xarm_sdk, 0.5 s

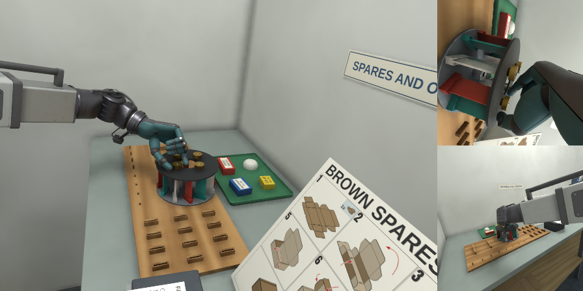R 710 2 956, 8 -85 -53, 100 10 0, 16, tips 15 23 122, 15 72 123, 6 36 86, -8 32 78, -18 32 70. Base. Camera 439 -605 1335, 49 76 -43, 86 -50 9
arm.set_servo_cartesian([709.8, 2.4, 955.6, -180.0, 58.2, 95.7])
arm.set_gripper_position(146)
arm.move_thumb(15.2, 23.4, 122.1)
arm.move_index(15.4, 72.3, 122.6)
arm.move_middle(6.2, 36.4, 86.4)
arm.move_ring(-8.3, 31.7, 78.1)
arm.move_little(-18.1, 32.2, 70.4)
base.move(0.0, 0.0, 0.0)

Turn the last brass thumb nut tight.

arm.set_servo_cartesian([709.7, 2.4, 955.5, -180.0, 58.1, 95.7])
arm.set_gripper_position(107)
arm.move_thumb(15.4, 26.5, 122.2)
arm.move_index(15.4, 70.3, 122.6)
arm.move_middle(6.0, 35.9, 86.1)
arm.move_ring(-8.3, 30.8, 77.1)
arm.move_little(-17.5, 32.7, 70.8)
